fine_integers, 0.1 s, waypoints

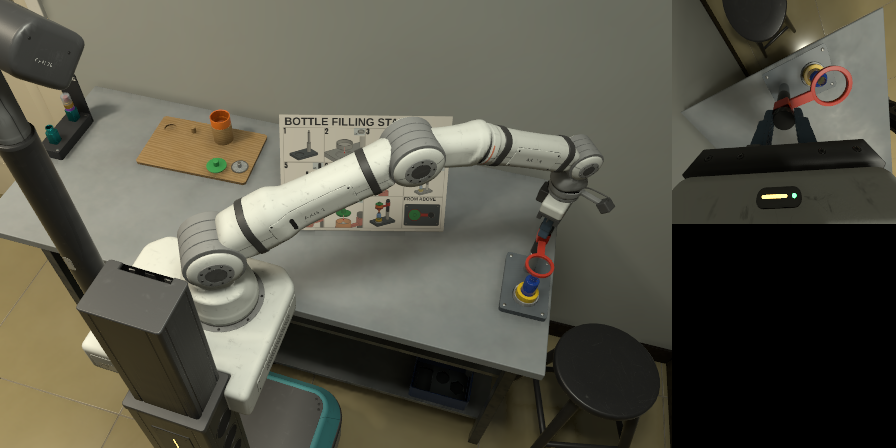R 453 -612 182, 0 0 -100, -95 32 0, 28. Base. Camera -490 -409 1246, 59 19 -78, 31 -95 1
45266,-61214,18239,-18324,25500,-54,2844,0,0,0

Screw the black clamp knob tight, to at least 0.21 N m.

45267,-61249,18216,-17490,26085,-50,1886,73,0,-3
